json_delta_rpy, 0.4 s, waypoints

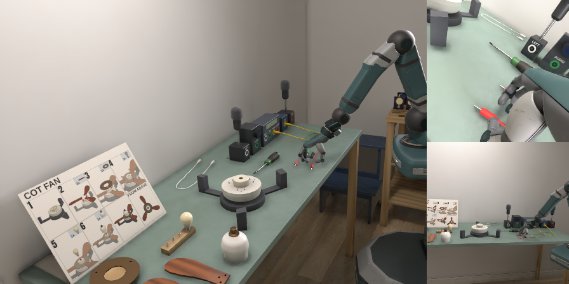R 496 143 16, 2 27 -96, 100 -9 -1, 15, tips 18 26 106, 17 68 108, 6 43 75. Base. Camera 463 1680 746, 27 -89 -37, -96 -25 -10

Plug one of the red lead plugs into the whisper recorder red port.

{"arm": {"position": {"x": 0.1, "y": 2.4, "z": -21.2}, "rotation": {"roll": 0.2, "pitch": -0.2, "yaw": -0.1}, "thumb": {"thumb_x": 0.0, "thumb_y": -0.1, "thumb_z": 0.0}, "index": {"index_x": 0.2, "index_y": -0.6, "index_z": -0.5}, "middle": {"middle_x": 0.0, "middle_y": 0.1, "middle_z": 0.4}}}
